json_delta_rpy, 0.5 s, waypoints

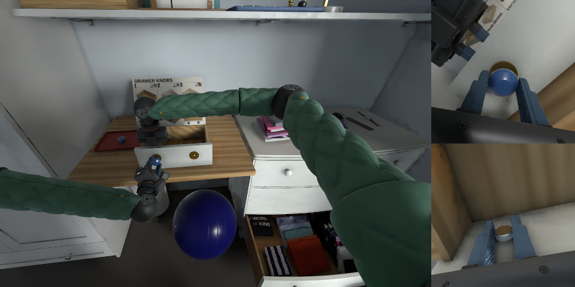R 778 67 68, 0 0 -100, -14 -99 0, 22. L 717 76 66, 99 -15 0, -7 -46 -89, 37. Base. Camera 149 -22 534, 78 -22 -58, -27 -96 0

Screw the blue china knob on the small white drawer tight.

{"right": {"position": {"x": 0.0, "y": -0.8, "z": 0.1}, "rotation": {"roll": 0.0, "pitch": 0.0, "yaw": -0.2}, "grip": 0.00}, "left": {"position": {"x": 0.1, "y": -0.8, "z": 0.3}, "rotation": {"roll": 61.3, "pitch": -7.7, "yaw": -4.7}, "grip": 0.25}}
